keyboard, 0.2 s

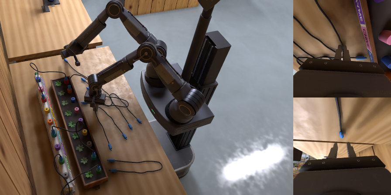R -360 1271 1363, -43 77 48, -75 0 -67, 29. L -125 1306 981, 1 100 0, -99 1 12, 4. Base. Camera 1326, 10 76 64, 99 -13 0

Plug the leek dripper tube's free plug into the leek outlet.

L> a1 f4 w2 z2
